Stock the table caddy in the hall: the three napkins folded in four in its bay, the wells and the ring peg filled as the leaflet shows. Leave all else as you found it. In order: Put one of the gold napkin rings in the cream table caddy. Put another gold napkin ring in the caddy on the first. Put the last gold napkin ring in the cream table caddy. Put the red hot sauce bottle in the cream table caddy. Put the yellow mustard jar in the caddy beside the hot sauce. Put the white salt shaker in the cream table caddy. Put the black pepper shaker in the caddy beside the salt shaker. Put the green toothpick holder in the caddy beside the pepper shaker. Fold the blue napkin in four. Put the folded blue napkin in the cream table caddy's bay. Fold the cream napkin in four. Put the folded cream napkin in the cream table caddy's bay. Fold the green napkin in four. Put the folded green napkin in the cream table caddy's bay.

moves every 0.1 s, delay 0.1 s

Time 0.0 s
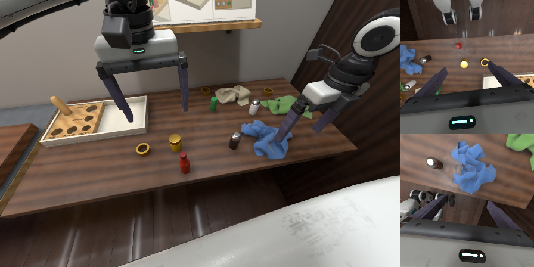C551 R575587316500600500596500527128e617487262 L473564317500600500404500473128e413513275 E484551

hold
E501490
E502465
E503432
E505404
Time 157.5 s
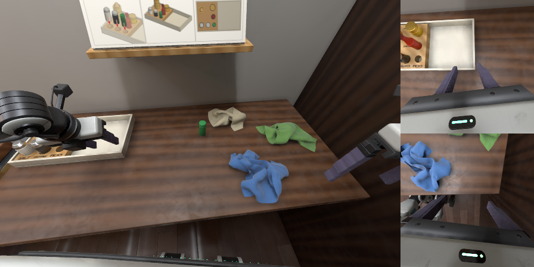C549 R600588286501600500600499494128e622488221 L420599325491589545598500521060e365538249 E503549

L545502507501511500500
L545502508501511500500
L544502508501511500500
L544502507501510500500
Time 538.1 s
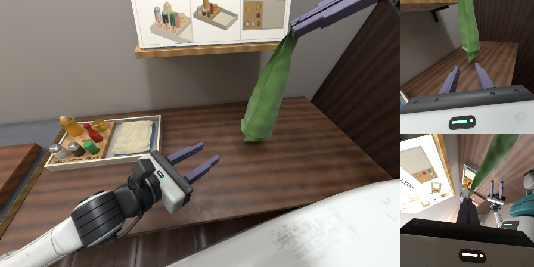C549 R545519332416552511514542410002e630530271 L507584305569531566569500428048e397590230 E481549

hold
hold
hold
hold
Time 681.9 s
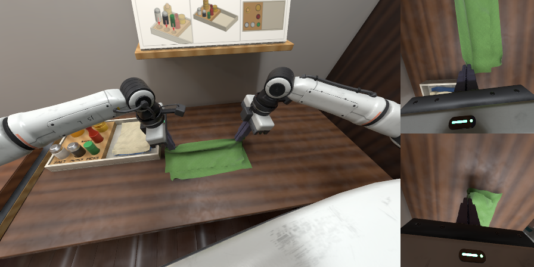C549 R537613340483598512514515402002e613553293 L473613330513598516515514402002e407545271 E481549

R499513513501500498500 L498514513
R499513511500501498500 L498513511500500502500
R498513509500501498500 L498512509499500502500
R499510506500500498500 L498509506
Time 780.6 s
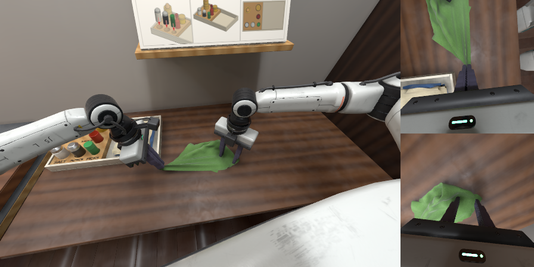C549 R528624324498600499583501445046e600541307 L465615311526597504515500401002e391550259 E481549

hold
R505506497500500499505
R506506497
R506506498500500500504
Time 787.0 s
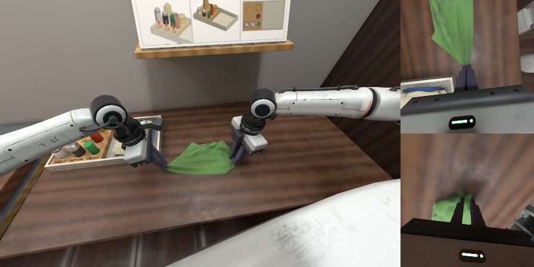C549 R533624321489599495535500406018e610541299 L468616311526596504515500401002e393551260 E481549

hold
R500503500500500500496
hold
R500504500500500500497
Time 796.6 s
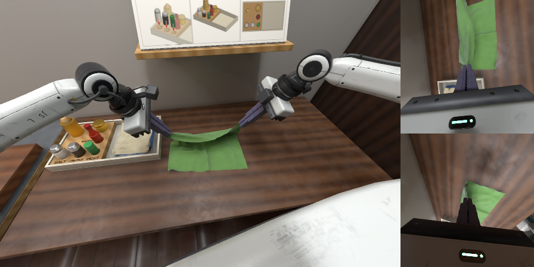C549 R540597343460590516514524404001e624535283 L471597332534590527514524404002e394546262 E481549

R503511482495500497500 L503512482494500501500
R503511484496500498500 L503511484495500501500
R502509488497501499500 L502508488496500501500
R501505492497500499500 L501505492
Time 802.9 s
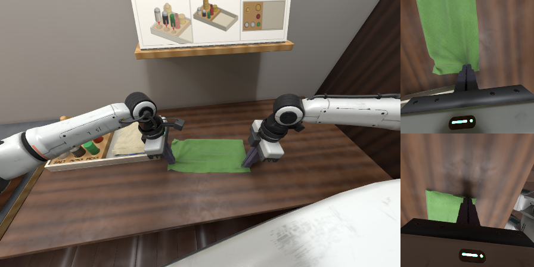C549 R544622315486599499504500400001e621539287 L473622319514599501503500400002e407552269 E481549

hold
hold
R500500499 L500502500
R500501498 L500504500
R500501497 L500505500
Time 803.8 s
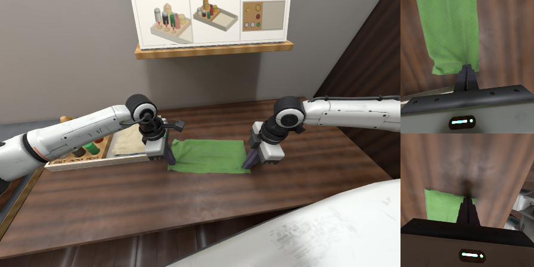C549 R544623314486599499504500400001e621539287 L473624319515599501503500400011e407552269 E481549

R501500496500500500510 L500502496500500500506
R501500497 L500502496
R500500497500500500512 L499502496500500500506
R500500496 L499502496
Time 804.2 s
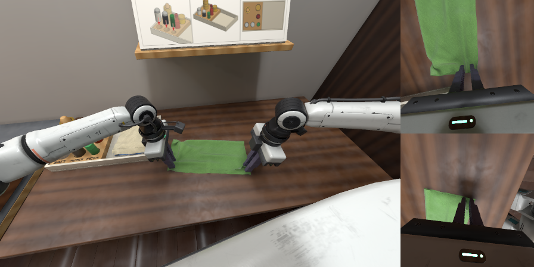C549 R544623312486599500504500400015e622539286 L473624318515599501503500400023e406553269 E481549

R500500496500500499503 L499502496499500500506
R500500496 L500502496
R499500497500500500504 L500502496500500500507
R500500497 L499502495
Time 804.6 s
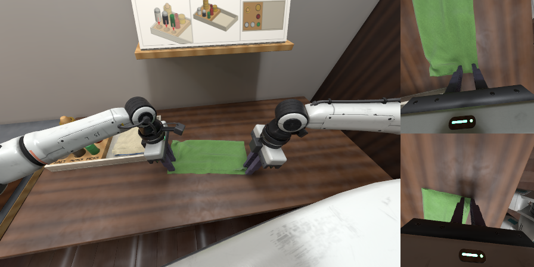C549 R544623310486599500504500400022e622539286 L473624316515599500503500400036e405553268 E481549

R500500497 L499502496
R500500498
hold
hold
R500496500500500500508 L499497499499500500504
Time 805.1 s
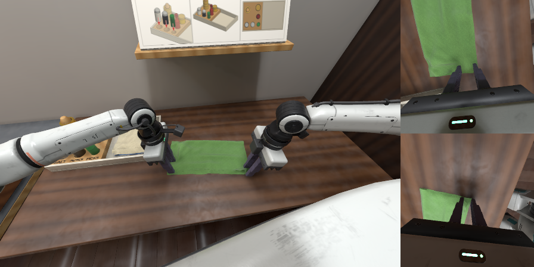C549 R544623309486599500504500400022e622539285 L473624315515599501503500400036e404553268 E481549

R500492500500500500511 L499492499500500500505
R499488501500498500500 L500486502501498500500
R498486501501495499503 L500483503500495500506
R497488502502491498500 L501486505501491499500
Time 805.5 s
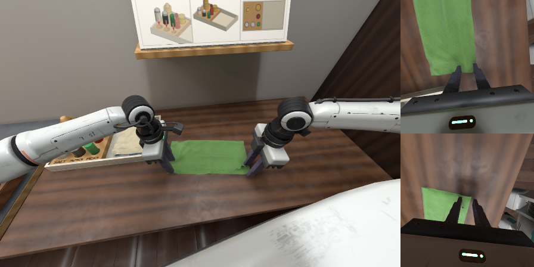C549 R544619309486599500505500400033e622538285 L473620315515599501504501400036e404551268 E481549

R496492502502488497503 L500490507501487499500
R495494502503485497500 L500493508501485498500
R495495503503484497504 L500495508502484498500
R495496502503484497500 L500496507502484498500
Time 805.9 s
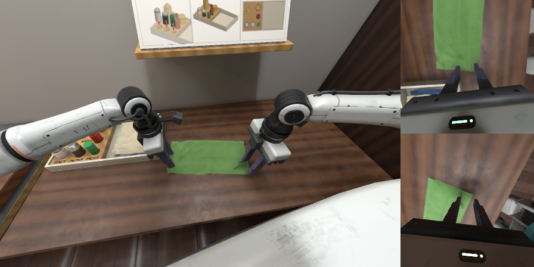C549 R542615310490599501523504403039e620538288 L473615318516599505522502402042e403550268 E481549

R495496502503485497500 L500496508502484499504
R495496502504485497500e491496510 L500496508502484499500
R495496503504484497500 L501496508502484498500
R494497502504484496500 L501496508502484498500
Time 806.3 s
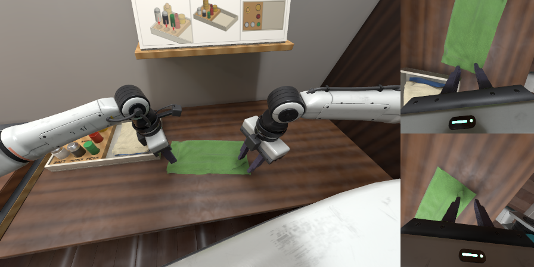C549 R540613311494600504546507411043e617537292 L473613321516598512546504411042e403549267 E481549

R493498501504485496503 L502497508502485498500
R492498501504485496500 L503498508502485498500
R491499501504485496500 L504499509502485499500
R490500500505485496500 L505500509501485499500
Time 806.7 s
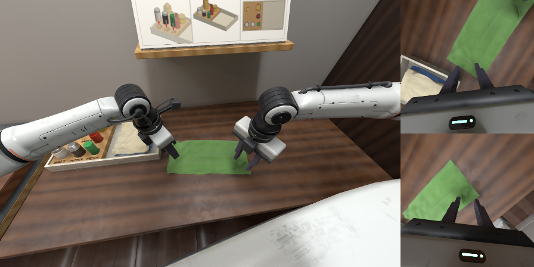C549 R537612312498600510566508426043e612536297 L474612325515597519566504425046e403550268 E481549

R490501500505485496500 L505500509502484498500
R490500500505485496500 L504500509502484498500
R490500500505485496500 L504500509502485499500
R491500500505485496500 L505500509502485499500
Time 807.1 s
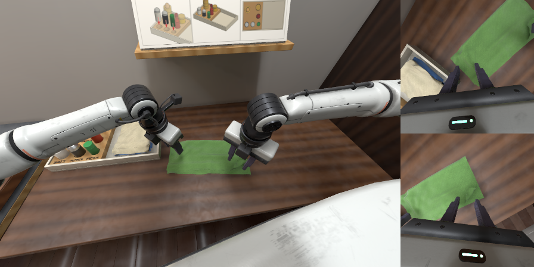C549 R532612312501599517582509444046e606537302 L476612329512596524582504443046e406551269 E481549

R490500499505485497500 L505500508502485498500
R489500500505485497500e485497509 L504499508502485498500
R489500500505486496500 L504499509502484499500
R489500500505486496500 L504500509502484499500
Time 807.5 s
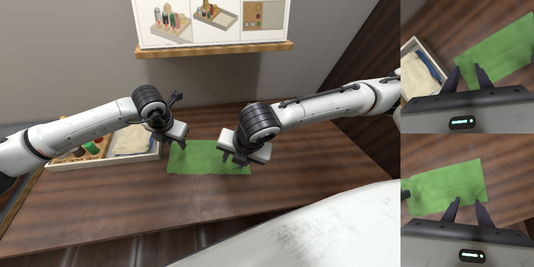C549 R528612312502597525594507465046e600537307 L478612332508595529593503464046e410551271 E481549

R490500500505485496500 L505501508502485498500
R489500500505485496500 L505500508502485498500
R488500500506486497500 L507500508501486499500
R488501499505490497500 L513501508501490499500
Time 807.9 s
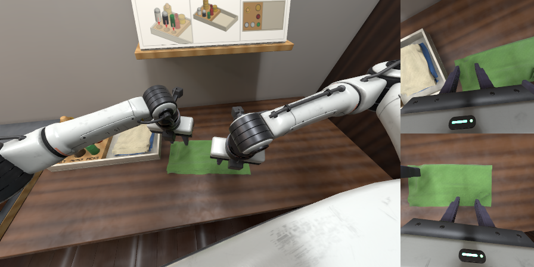C549 R523612312501594533599503488046e593537311 L480612336503594533599501488046e415552273 E481549

R487502498505493498500 L519502508501493499500
R485503498505496499500 L525502507501496500500
R485504498504499500500 L530502506
R485504498504500500500e475505507 L531503506
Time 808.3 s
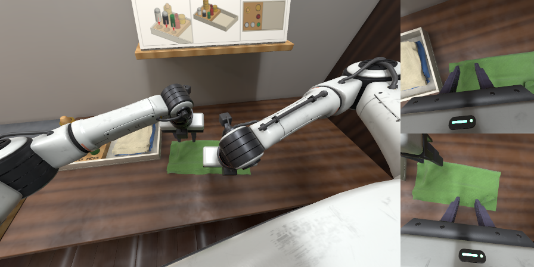C549 R517613311500591541600500500046e584539314 L488613340500594534600500500046e425553276 E481549

R485505498504500500500e474505506 L531504507
R486507499503500500500e477506504 L529507506
R488509499502500501500e483507502 L525508504
R492508499 L518507503
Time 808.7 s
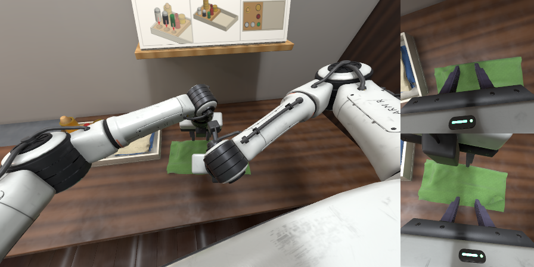C549 R510616311500589546600500500046e572542317 L503615342499594534600501500046e442553279 E481549

R496506499 L512505502
R498503499500500500500 L506503501
hold
hold
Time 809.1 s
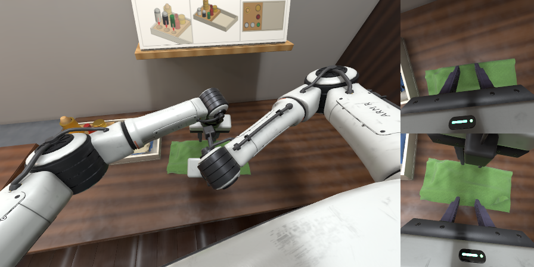C549 R508618310500588547600500500046e570543318 L508617343500594534600501500046e445553279 E481549

hold
R500501500 L500502500
R500503501500499500500 L500505499
R501505501 L501507499
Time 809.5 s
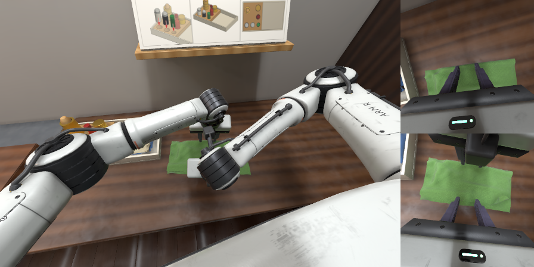C549 R508618310500588547600500500046e570543318 L508618343500594535600500500046e445554279 E481549

R501506500500499500500 L501508499
R501505500 L501507499501500499500
R500504500500499500500 L501505500
R500502500
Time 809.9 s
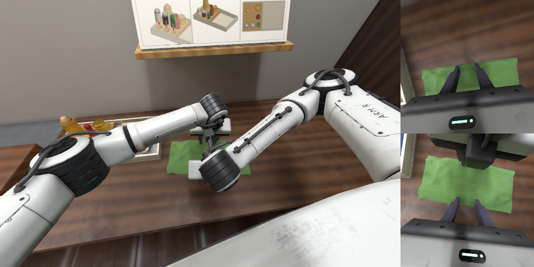C549 R508621310499588547600500501046e571544317 L508621343500594535600500500046e445555278 E481549

hold
hold
hold
R500500500 L500501500
R500501500 L500502500
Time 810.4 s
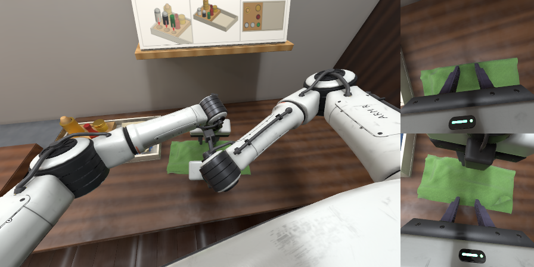C549 R508621310499588547600500502046e571545317 L508622343500594535600500500046e445556278 E481549

R500502500 L500503501
R500503500 L500503501
R500503501 L500503501
R500502501 L500502501
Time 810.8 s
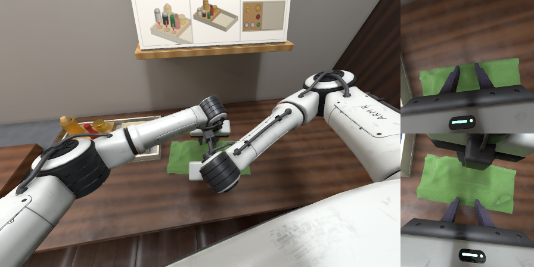C549 R508622310499588547600500502046e571545317 L508623343500594535600500500046e445556278 E481549

R500502501500500500494 L500501501500500500493
L500501501
L501502500
L500502500
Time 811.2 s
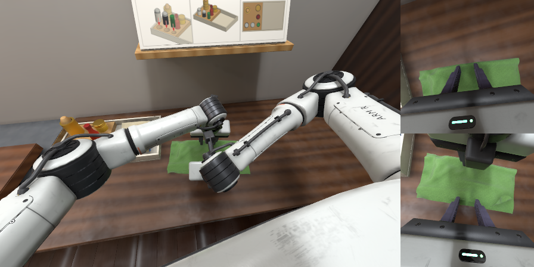C549 R508623311499588547600500502046e571546317 L508623343500594535600500500039e446556278 E481549

L500503500
hold
R500501501500500500494 L500503501500500500495
R500502501
R500502501
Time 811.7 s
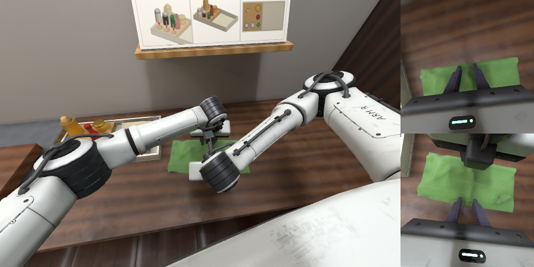C549 R508623311499588547600500502034e571546317 L508623344500593536600500500035e446556278 E481549

L500504500
R500502501500500500494 L500504500499499500494
hold
R501503501 L500504500500500500500
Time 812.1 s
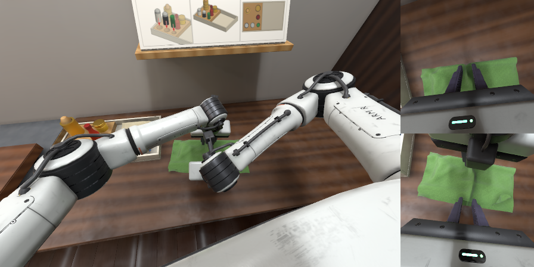C549 R508623311499588547600500502028e571546317 L508623344500594535600500500029e446556278 E481549

hold
R501502501500500500494 L499504500500500500494
hold
L499504500499500500500
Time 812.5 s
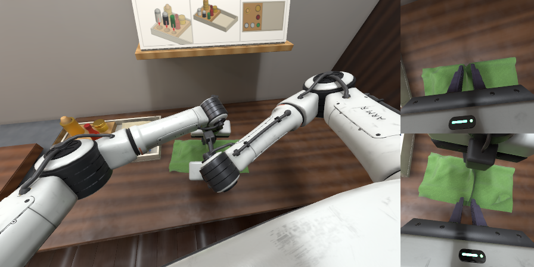C549 R508623311499588547600500502022e572546317 L508623344500593536600500500023e446556278 E481549

R500503500
R500503500500500499495 L499504500499500500493
hold
R501503500499500500500
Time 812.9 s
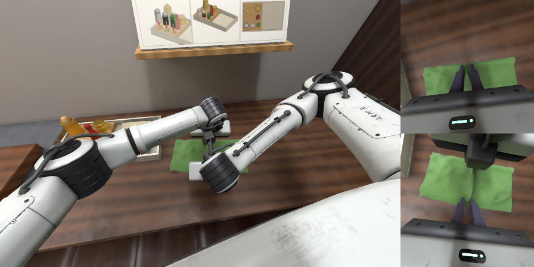C549 R508623311499588548600500502017e571546317 L508623344500594535600500500017e446556278 E481549

L500504501
hold
hold
hold
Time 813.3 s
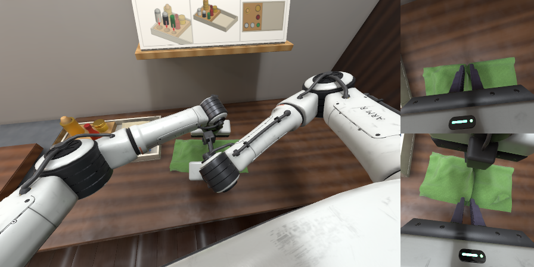C549 R508623311499588547600500502017e571546317 L508623344500594535600500500017e446556278 E481549

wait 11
L499504500
hold
hold
hold
hold
hold
hold
hold
hold
R500503501
hold
hold
hold
R501503500
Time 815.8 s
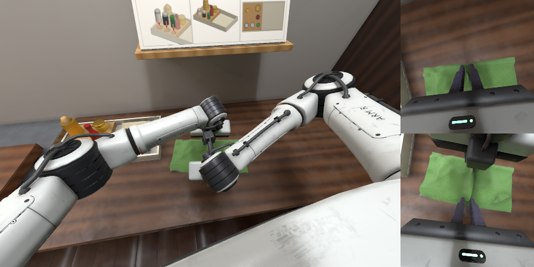C549 R508623311499588547600500502017e571546317 L508623344500594535600500500017e446556278 E481549

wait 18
R500503501500500500494 L500504500500500500494
hold
R501503500
hold
hold
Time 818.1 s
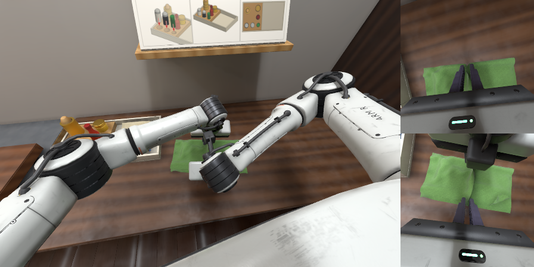C549 R508623312499588548600500502012e571546317 L508623344500593536600500500017e446556278 E481549

hold
R501503500499500499496 L499503500499500500496
hold
R500503500499500500500 L500504500
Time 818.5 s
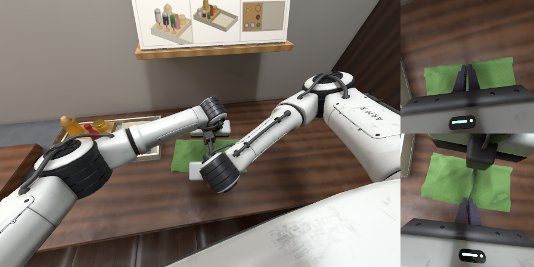C549 R508623311499588548600500502006e571546317 L508623344500594535600500500007e446556278 E481549

hold
R501503500500500500495
L500504500500500500500
R501504500
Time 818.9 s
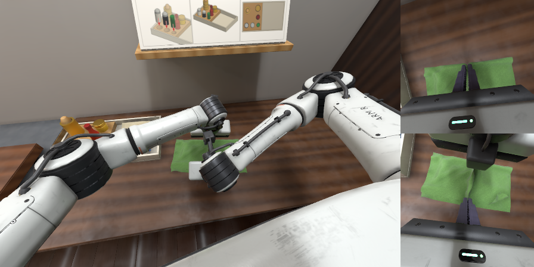C549 R508623312499588548600500502002e571546317 L508623344500594535600500500007e446556278 E481549

hold
R501503500
L499505501
hold
L500504500
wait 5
R501504500
hold
R501503500
hold
L500505500
hold
hold
L500504500
hold
hold
hold
R501504500
hold
R501503500 L500505501
hold
L499504500
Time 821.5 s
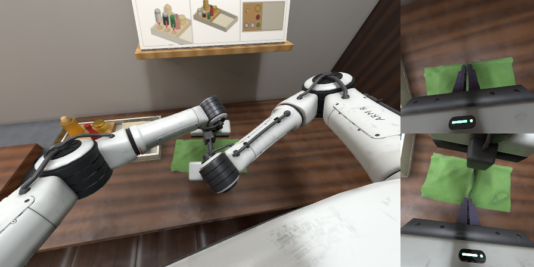C549 R508623312499588548600500502002e571546317 L508623344500594535600500500007e446556278 E481549

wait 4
L500505500
hold
R501504500
hold
hold
R501503500
hold
L499504500
hold
hold
hold
L500505500
hold
hold
R501504500
hold
R501503500
hold
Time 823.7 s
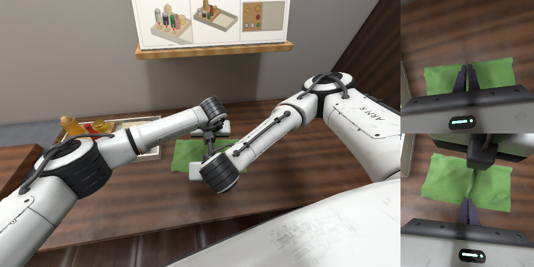C549 R508623312499588548600500502002e571546317 L508623344500593536600500500007e446556278 E481549

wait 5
R501500500 L499500500
R501495500 L499496500
R500486500 L499487501500499500495
R499479500 L499479500
R497476499500500502500 L497475498
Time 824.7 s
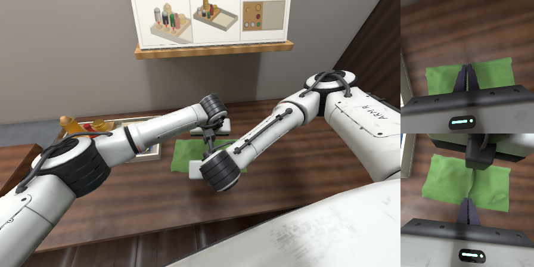C549 R508620311499588547600500502002e572545317 L508621344500594535600500500005e446555278 E481549

R495475497500499503500 L494475498500499501500
R494475497501498504500e503485501 L491475497500497501500
R493476496500498505500 L489476495500497501500
R491476496500498506500 L488476495501497501500
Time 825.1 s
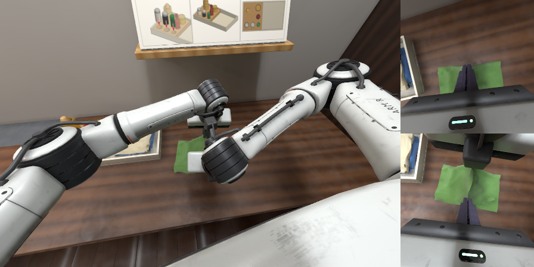C549 R506608310493588548600505504002e574537317 L505608342498593536600501503002e441548280 E481549

R490475496500498507500 L488476496501497501500
R490476495500498506500 L487476496500497501500
R489478496500498505500 L486477495500497501500
R486480496500498505500 L484480495
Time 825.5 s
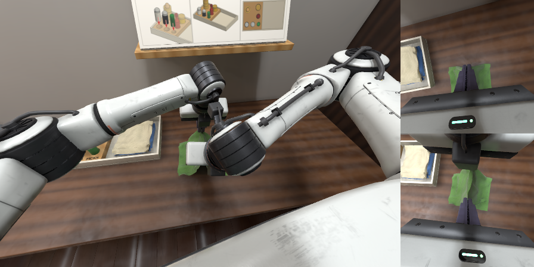C549 R502598308485587547599514507002e575534317 L500598341496593537600501507002e437545280 E481549

R484481496501498504500 L481482496500498500500
R482482496501498503500e485487502 L480482496500498500500
R481483496501499503500 L479483495501498500500
R481483495500499503500 L479483495
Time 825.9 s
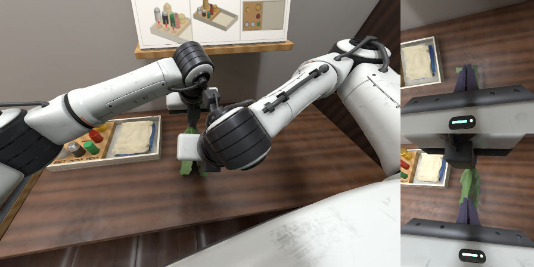C549 R494588306478585548597520510002e569528318 L491589338495593538599502510002e428540279 E481549

R481484495500498503500 L479484495501498500500
R481484496501498503500 L479484496
R481484496501499503500 L479484496500498499500
R482484496501499503500 L480484496500498499500
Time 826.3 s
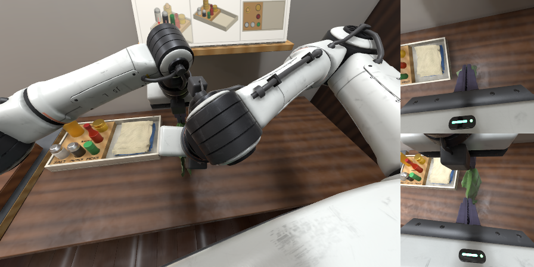C549 R487582304474584548596523512002e564526318 L483582337494592539599501512002e421538278 E481549

R483485496501499503500 L482486496
R488490498501499502500 L487490497501499500500
R492494499500499502500 L492494498
R496497499 L496497500
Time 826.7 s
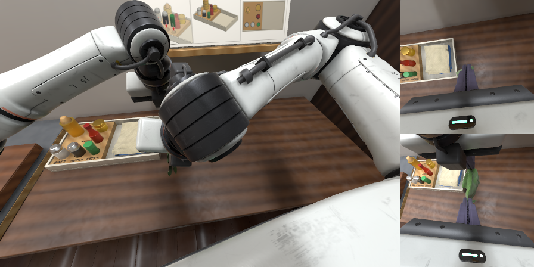C549 R480576303470582549595527513002e558523318 L475576335495592540599500514002e415536275 E481549

L499499500
R500500500
hold
hold
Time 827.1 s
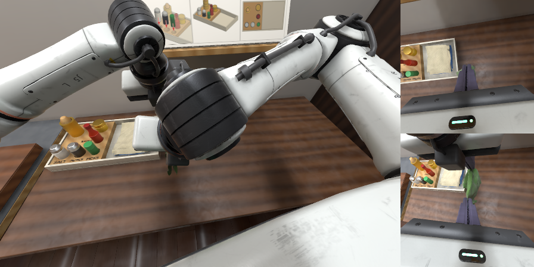C549 R479575303469582548595528514002e558523318 L474575335494592540599500515002e414536275 E481549

hold
hold
hold
hold
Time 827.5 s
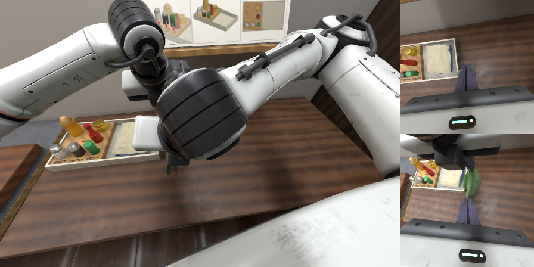C549 R479575303469582548595528514002e558523318 L474575335494592540599500515002e414536275 E481549

hold
hold
hold
hold
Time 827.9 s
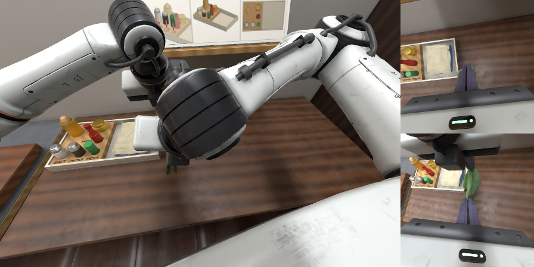C549 R479575303469582548595528514002e558523318 L474575335494592540599500515002e414536275 E481549

hold
hold
hold
R496500500 L495500500
R490499500 L490499500
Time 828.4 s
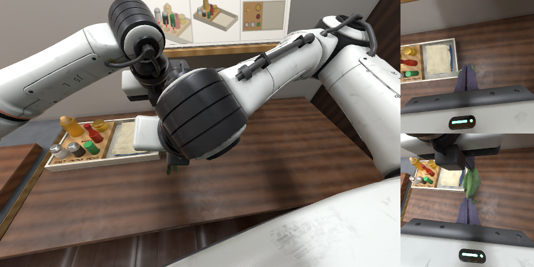C549 R479575303469582548595528514002e558523318 L474575335494592540599500515002e414536275 E481549

R482499500500500501500 L482499500500500501500
R476499500501500503500 L476499500
R471499500501500504500e480498498 L471499500
R469499500500500504500 L469499500
